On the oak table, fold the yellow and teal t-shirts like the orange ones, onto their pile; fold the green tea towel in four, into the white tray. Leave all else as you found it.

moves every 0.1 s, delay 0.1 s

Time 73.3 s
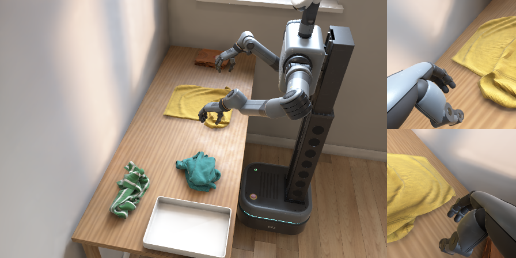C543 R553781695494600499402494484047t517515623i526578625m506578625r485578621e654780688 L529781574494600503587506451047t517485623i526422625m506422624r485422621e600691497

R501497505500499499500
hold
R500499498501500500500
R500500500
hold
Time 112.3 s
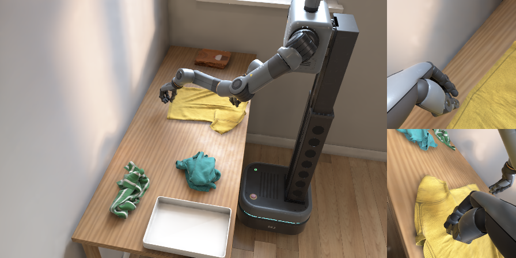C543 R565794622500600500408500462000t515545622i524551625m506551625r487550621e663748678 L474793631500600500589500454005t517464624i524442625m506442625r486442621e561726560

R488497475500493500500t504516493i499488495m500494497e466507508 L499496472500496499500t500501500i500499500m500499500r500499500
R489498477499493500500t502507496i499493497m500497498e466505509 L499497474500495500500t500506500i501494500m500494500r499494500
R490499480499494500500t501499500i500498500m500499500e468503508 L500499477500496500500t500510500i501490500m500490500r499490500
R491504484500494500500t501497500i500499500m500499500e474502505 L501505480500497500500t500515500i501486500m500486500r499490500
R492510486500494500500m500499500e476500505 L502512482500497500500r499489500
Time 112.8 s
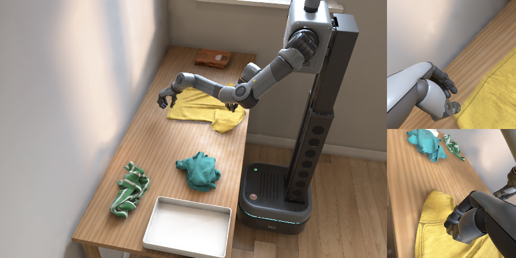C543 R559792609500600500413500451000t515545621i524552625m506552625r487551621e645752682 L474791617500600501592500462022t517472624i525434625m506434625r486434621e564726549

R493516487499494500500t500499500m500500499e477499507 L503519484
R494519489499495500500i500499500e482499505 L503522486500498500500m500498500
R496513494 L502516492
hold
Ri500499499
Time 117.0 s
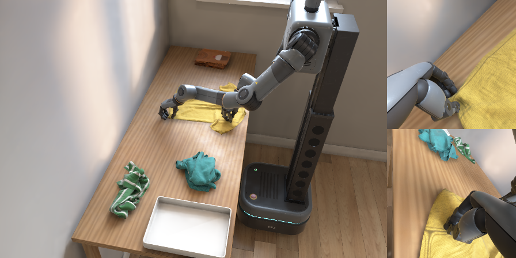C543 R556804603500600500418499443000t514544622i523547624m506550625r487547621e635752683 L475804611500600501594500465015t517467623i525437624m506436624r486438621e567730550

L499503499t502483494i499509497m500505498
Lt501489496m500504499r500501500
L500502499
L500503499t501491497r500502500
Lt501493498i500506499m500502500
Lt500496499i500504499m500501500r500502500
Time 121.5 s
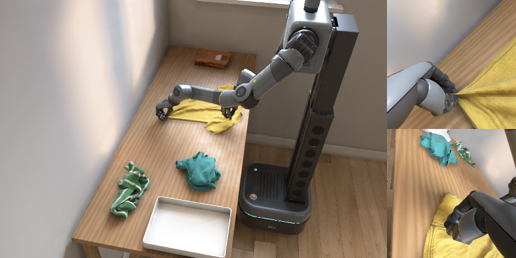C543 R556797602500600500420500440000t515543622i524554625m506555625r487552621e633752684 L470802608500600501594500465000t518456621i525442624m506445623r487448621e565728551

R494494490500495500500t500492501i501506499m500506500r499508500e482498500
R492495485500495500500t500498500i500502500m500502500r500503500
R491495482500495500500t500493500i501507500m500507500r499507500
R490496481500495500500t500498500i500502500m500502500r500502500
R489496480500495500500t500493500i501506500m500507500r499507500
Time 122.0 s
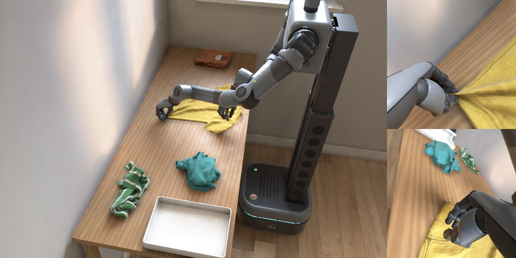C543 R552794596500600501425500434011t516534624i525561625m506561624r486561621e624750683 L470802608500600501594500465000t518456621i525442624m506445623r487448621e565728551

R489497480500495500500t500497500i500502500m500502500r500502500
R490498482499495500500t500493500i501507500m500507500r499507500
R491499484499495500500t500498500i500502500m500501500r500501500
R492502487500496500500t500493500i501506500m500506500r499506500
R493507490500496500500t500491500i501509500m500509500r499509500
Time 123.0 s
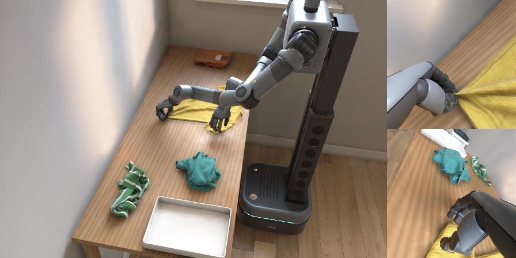C543 R543799581501600501436501423043t516517624i526577625m506577625r485577621e611747671 L470802608500600501594500465000t518456621i525442624m506445623r487448621e565728551

hold
R500501500
R500505500
R500509500
R501512500
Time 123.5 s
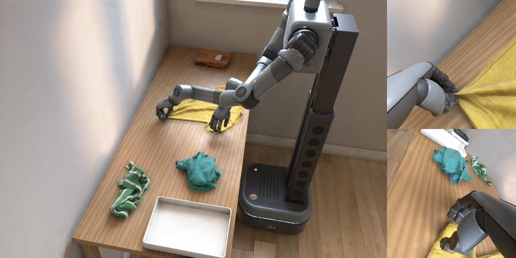C543 R543800581501600501436501424043t516517624i526577625m506577625r485577621e611747671 L470802608500600501594500465000t518456621i525442624m506445623r487448621e565728551

R501511500
R500508500
R500505500
R500503500
R500503501
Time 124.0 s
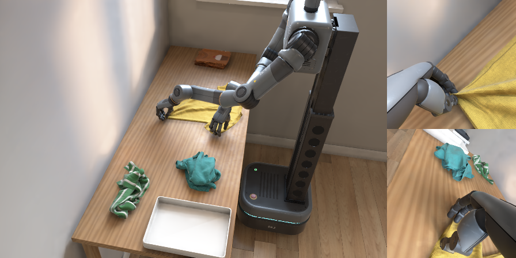C543 R543804581500600501436501424043t516517624i526577625m506576624r485577621e612747671 L470802608500600501594500465000t518456621i525442624m506445623r487448621e565728551

Rt501499500
R500503501500500500500
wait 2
Rm500502501
Rt501502500i500498500m500499501r500498500
Rt501507499i500496499m500499500r501494500
Rt501515498i499492499m500497500
Rt501519496i499490498m500495499
Rt501518496i499491498m500494499r500497500
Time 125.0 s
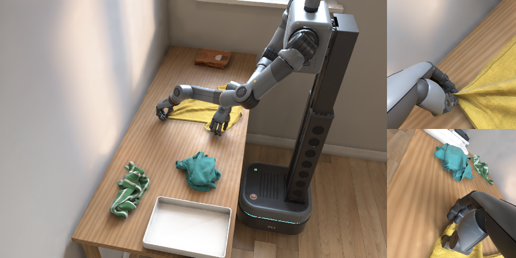C543 R543805581500600500436500423031t517525622i526571624m506574624r485572621e612747671 L470802608500600501594500465000t518456621i525442624m506445623r487448621e565728551

Rt501511498i499493499m500494499r500496500
R501503501t500501500i500498500m500496500r500495500
Rt500495502i500501501m500498501r500495500
Rt499494502m500499501r500495500
R500503501t499494502i500502501
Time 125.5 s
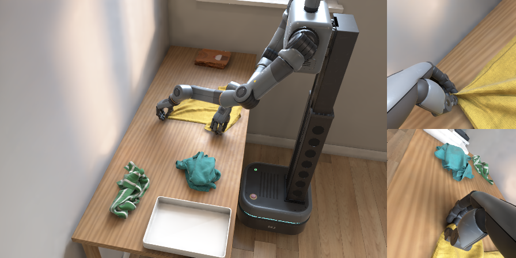C543 R543805581500600500436500423016t518534621i525565623m506567623r486564621e612747671 L470802608500600501594500465000t518456621i525442624m506445623r487448621e565728551

Ri500501501m500500501
Rt500495502i500502501m500501501r500501500
Rt499492502i500503501m500503502r500505500
Rt499491502i500504501m500504502r499507500
Rt499491501i500503500m500504501
R500503502t500491501m500504501
Rt500492501m500504501
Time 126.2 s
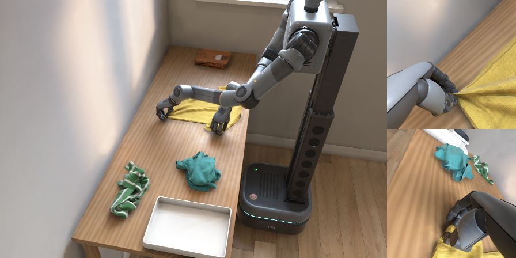C543 R543805581500600500436500423024t517528623i526570625m506568624r485570621e612747670 L470802608500600501594500465000t518456621i525442624m506445623r487448621e565728551

Rt500493501m500504501
Rt500498501i500498500m500500501r500498500
Rt500505499m500499500r501494500
Rt501514497i500494498m500497499
Rt502521494i499490497m500495498
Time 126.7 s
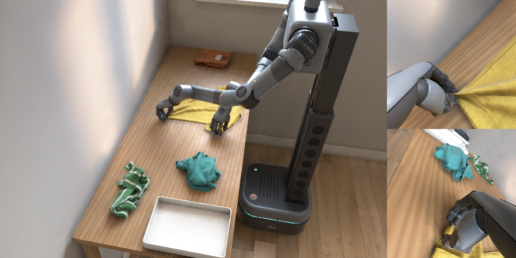C543 R543805581500600500436500423027t517525623i525568624m506569624r486567621e612747671 L470802608500600501594500465000t518456621i525442624m506445623r487448621e565728551

R500502501t502520494i499490497m500495499
R500502501t502518494i499490498m500494499r500499500
Rt501509497r500498500
R501502501t500503500i500497500m500497500r500496500
Rt500498501i500498500m500498501r500495500
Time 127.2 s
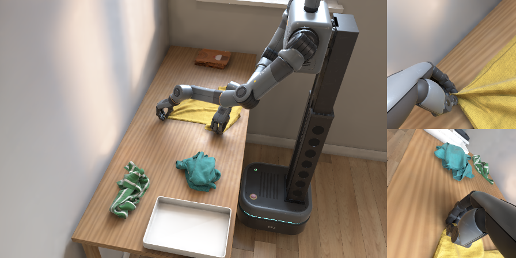C543 R543805581500600500436500423000t518545618i525559622m506561622r486563621e612747671 L470802608500600501594500465000t518456621i525442624m506445623r487448621e565728551

R500503500t500495503i500500501m500499502
Rt499494503i500501501r500497500
Rt499494503i500502501m500501502r500498500
Rt499495502r500498500
Rt499494502i500502501m500503502r500500501
Rt499492502i500503501m500504502r500504500
R501503501t499490502i500504501m500505502r499506500
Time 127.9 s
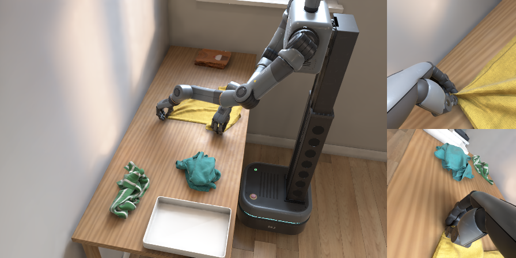C543 R543805581500600500436500423003t517540621i525560624m506559623r486558621e612747670 L470802608500600501594500465000t518456621i525442624m506445623r487448621e565728551

Rt500490502
R500503501t500491502m500505502
Rt500496501i500499500m500503501r500498500
Rt500502500i500497499m500500501r501494500
Rt500508499i500495499m500498500
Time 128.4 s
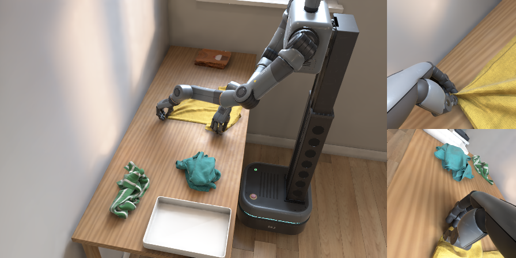C543 R543805581500600500436500423013t517533623i525562624m506562624r486561621e612747670 L470802608500600501594500465000t518456621i525442624m506445623r487448621e565728551

R500503502t501512497i499494498m500497499
Rt501513496i499493498m500497499r500498500
Rt502515494i499491497m500496499r500498500
Rt502514494i499492497m500496499
Rt503518491i499489495m500494498
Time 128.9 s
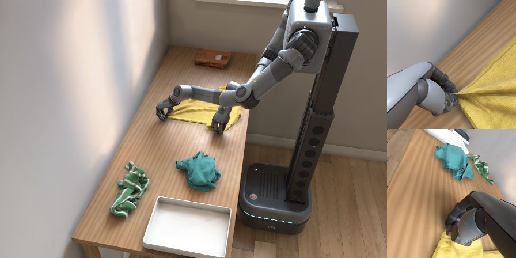C543 R543805581500600500436500423000t518546620i524555622m506558623r487556621e612747671 L470802608500600501594500465000t518456621i525442624m506445623r487448621e565728551

Ri499489496r500499500
R500503501t502516492i499490496
Rt502514493r500499500
Rt502513495i499491497m500494499r500498500
Rt503516493i499489496
Rt504521489i499486494m500491497
Rt504523488i499485493m500491497r500499500
Rt504523487i499485493m500490496r500499500
hold
Rr500499500
Ri499485493
hold
R501503501
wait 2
R500498500 L500499499
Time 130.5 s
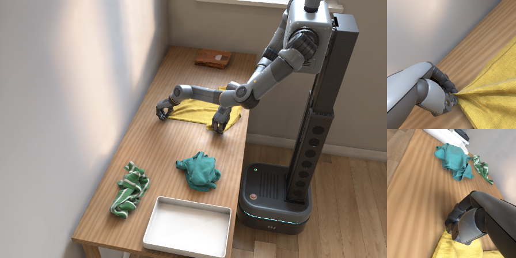C543 R543805581500600500436500423000t517547620i524554623m506558623r487553621e612747671 L470802608500600501594500465000t518456621i525442624m506445623r487448621e565728551

R500494500 L500497499
R499491498 L500496499
R498490497t504523487i499484493r500499500 L500495499
R498491495 L500495498
R498494495 L500496497
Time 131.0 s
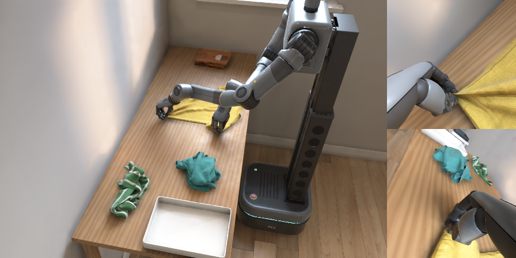C543 R543801580500600500436500424000t517547620i524554623m506558624r487553621e611747670 L470800608500600501594500465000t518456621i525442624m506445623r487448621e565728550

R498495494e493497497 L499497496
R498495492m500489496e490496498 L498496496
R498496490e489495497 L498495495
R498497490t504524487e490495496 L498496495
R498498493 L499498497
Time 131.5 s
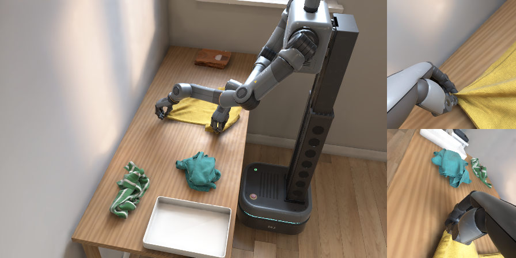C543 R542799576500600500436501424000t517546620i524554623m506557624r487552621e607745669 L469798605500600501594500465000t518456621i525442624m506445623r487448621e565727548

Ri499484492r500499500
hold
Rm500489495
hold
hold
R501499501 L500499500
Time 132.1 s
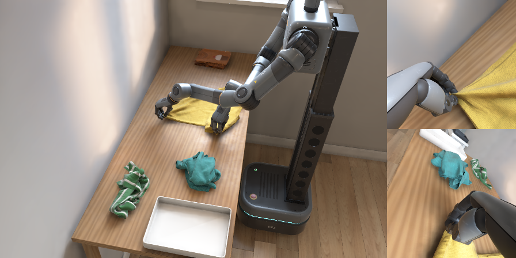C543 R541799575500600500436500424000t517547620i524554623m506557624r487551621e606744668 L469798605500600501594500465000t518456621i525442624m506445623r487448621e564727547

R501492505498500501500 L501497502498500500500
R500485508497500503500 L502494504497500501500
R501482511496500504500 L502492506496499502500
R502482512496500503500 L502492506496499501500
R502483512496500503500 L502492506497500501500
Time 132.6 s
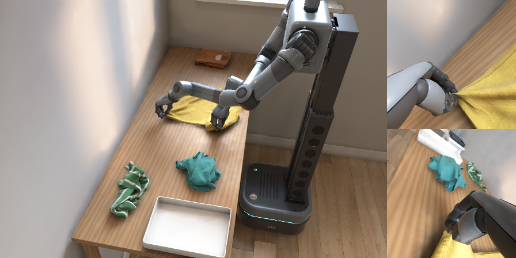C543 R541793578497600496436495424000t517547620i524554623m506557624r487551621e608746673 L470796606499600497594500466000t518456621i525442624m506445623r487448621e564727548

R502484512496500503500 L502492506497500501500
R503485513497500503500 L502492507497500501500
R503485513497500502500 L501492508497500501500
R503486515497500502500 L502492509498500501500
R503487516498500502500 L502492509498500501500
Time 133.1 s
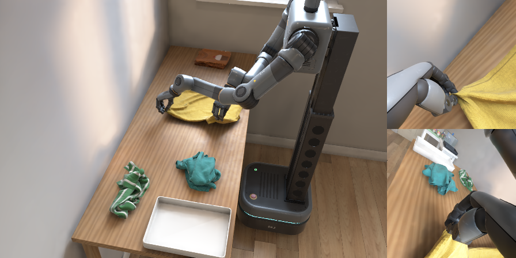C543 R543784585491599489436486424000t517547620i524554623m506557624r487551621e613747684 L470791610497600491594500466000t518456621i525442624m506445623r487448621e563726549

R503488516498500502500 L502493509498500501500
R504490517497500502500 L502495509498500501500
R504492518497500503500 L502495510498500501500
R504493519498500503500 L502495511497500501500
R504494519498500502500 L502496511
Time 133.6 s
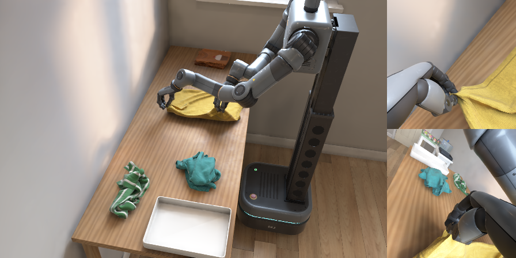C543 R544778593487598484437479425000t517547620i524554623m506557624r487551621e617747691 L471788614495599487594500466000t518456621i525442624m506445623r487448621e563726552

R504495520497500502500 L502497511498500500500
R504496520497500502500 L502498511497500501500
R504498521497500502500 L503498512
R504499520497500502500 L503499511498500501500
R505501520498500502500 L502500511498500501500
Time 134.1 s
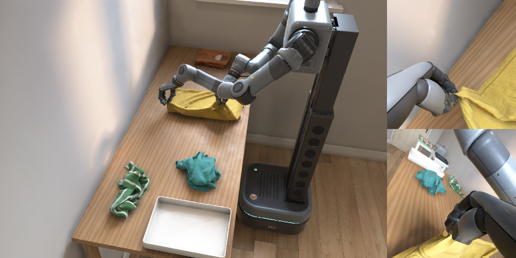C543 R546776605482596479438472427000t517547620i524554623m506557624r487551621e626745704 L472786621494598483594500466000t518456621i525442624m506445623r487448621e561726557

R504503520498500502500 L502502511498500501500t504473486
R504505520497500502500 L502503510497500501500e497497509
R504506520497500503500 L502503511i498521491
R504507520498500503500 L502503511498500501500
R504508519498500502500 L503504510498500501500m500508497r500501500
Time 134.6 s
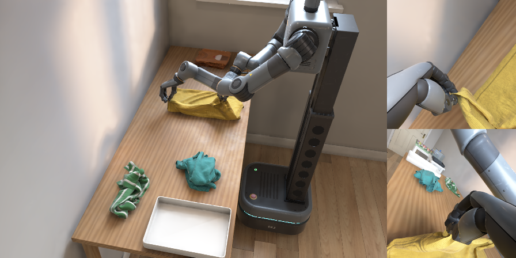C543 R548777615478594474439466428000t517547620i524554623m506557624r487551621e632742711 L473788626492597479594500466000t518455621i525441625m506446623r487448621e560725562

R504508518497500502500 L502504510498500501500
R503510518497500502500 L502505510498500501500t504473485
R503513517497500502500 L502507510498500501500m500508496
R503514516497500502500 L502508508497500501500i498522491
R503515515498500503500 L502508508
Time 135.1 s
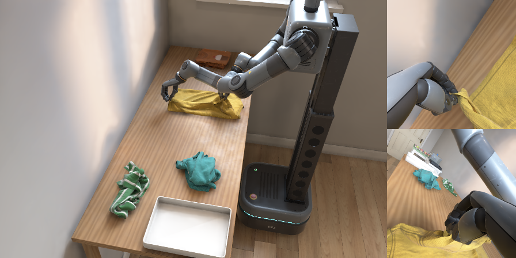C543 R550782625475592469441460430000t517547620i524554623m506557624r487551621e638738718 L474790631491596475594500466000t518455621i525441625m506446623r487449621e560726568

R503516513498500503500 L502508507498500501500
R503516511497500502500 L501508506498500501500t504472485i498522490
R503517510497500502500 L501509506498500501500
R502518509497500502500 L501510505498500501500
R502519508497500502500 L501511505498500501500r500501500
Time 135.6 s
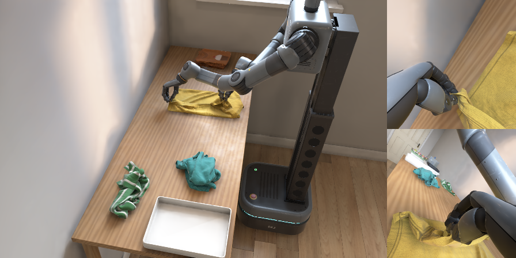C543 R551791632471589465443454432000t517547620i524554623m506557624r487551621e642735722 L475795635489595471594500466000t518455621i525442625m506446623r487449621e561726575

R501519507498500503500 L501511503498500501500m500508496
R501512504 L501507502
L500502501499500500500
L500499500
hold
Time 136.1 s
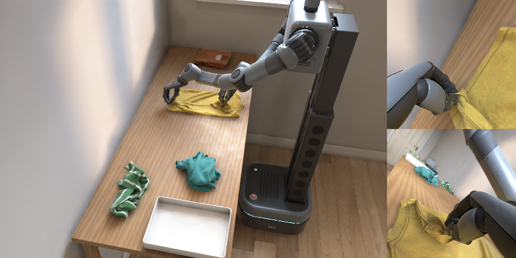C543 R552798634468587462445450433000t517547620i524554623m506557624r487551621e642735721 L475799637488594468594500466000t518455622i525442625m506446623r487450621e562726580

R500500500
hold
R499494497499500500500 L500497498501501500500
R498484491498499501500 L499491495
R497478486498498501500 L498487492502500499500
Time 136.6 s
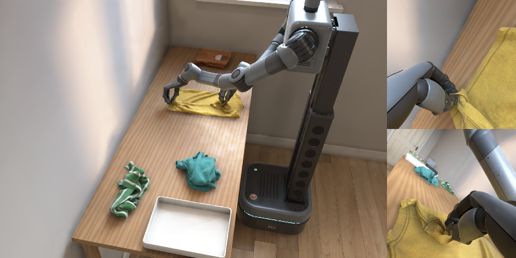C543 R551797634468586461445450434000t517547620i524554623m506557624r487551621e642735721 L475799636488594468594500466000t518455622i525442625m506446623r487450621e562726579

R497477484498498501500 L498486490503500499500
R497478484498498501500 L498487490503500499500
R497480483498497502500 L499489491502500499500
R497483483498497502500 L498490491502500499500
R497486483498498501500 L498492490502500499500
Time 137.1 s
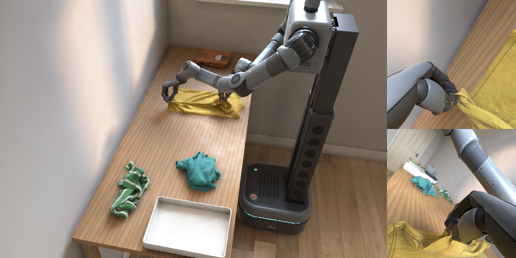C543 R550785624467584456449445433000t517547620i524554623m506557624r487551621e638736721 L474791631490596472594500465000t518455622i525442625m506446623r487450621e561726568

R496490482498498501500 L498494489502500499500
R496494480498498502500 L498497489502500499500
R496497480499497501500 L498499488
R496498479499497500500 L498500488e499498488
R496500477499497500500 L497501487
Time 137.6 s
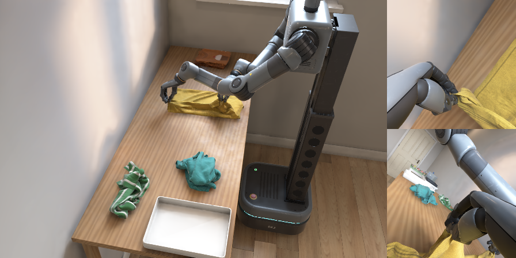C543 R548780614468582453454443433000t517547620i524554623m506557624r487551621e633739716 L473789625491597475594500465000t518455622i525442625m506446623r487450621e561726562

R495501476500498500500 L497501487
R495499475500498500500 L498501485
R496499475500497500500 L498501485
R496500476500497500500 L497501487
R495500477500497500500 L497502487
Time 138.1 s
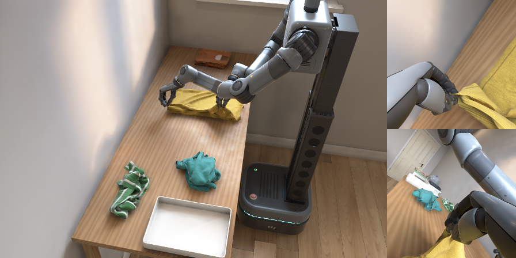C543 R546781602470582451456442431000t517547620i524554623m506557624r487551621e627743709 L472790619491596475594500465000t518455622i525442625m506446623r487450621e561726558

R496501478 L498502488
R496502479500498501500 L499503489
R497505480 L499503490
R496509481500499500500 L498504491
R496513481500499500500 L498505491
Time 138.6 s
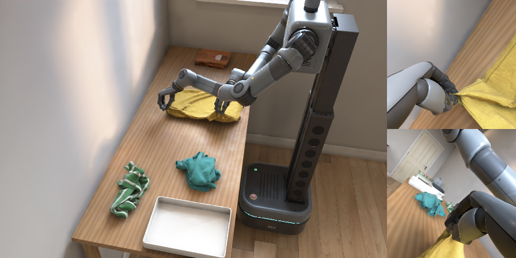C543 R543782590472582450460442429000t517547620i524554623m506557624r487551621e621745700 L471791612491596475594500465000t518455622i525442625m506446623r487450621e562726554

R496516481500499500500 L499507491
R497519482500499500500 L499507491
R497520483500499500500 L499507492
R498516487500499500500 L499506494
hold
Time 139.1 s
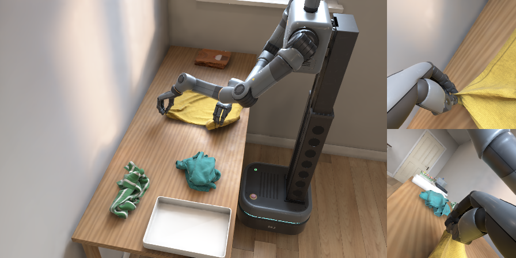C543 R542791580473582449461442428000t517547620i524554623m506557624r487551621e616747690 L470795608491596475594500465000t518455622i525442625m506446623r487450621e563727552

hold
hold
hold
hold
hold
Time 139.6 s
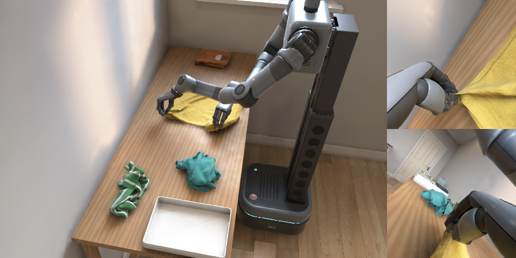C543 R541793578473582449461442428000t517547620i524554623m506557624r487551621e615747688 L470795607491596475594500465000t518455622i525442625m506446623r487450621e563727552

hold
R502495507498500501500 L500497504499500500500
R504490515495500503500 L500495507498500501500
R505489518494500504500 L501494509497500501500
R506490519494500503500 L502495509497500501500
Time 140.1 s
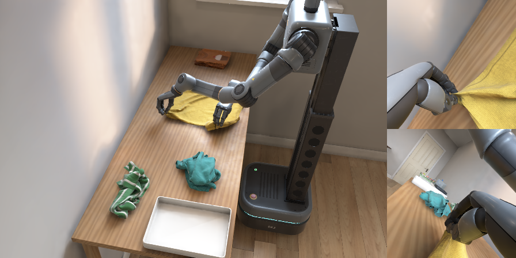C543 R542791581472579446462439430000t517547620i524554623m506557624r487551621e617747692 L470794608490596474594500465000t518455622i525442625m506446623r487450621e563727553

R505491519494500503500 L501496510497500501500
R504493518495500503500 L501497509497500501500
R504496518495500503500 L501497509497500501500
R505497519495500503500 L502498510497500501500
R504498520496500502500 L503499511498500501500
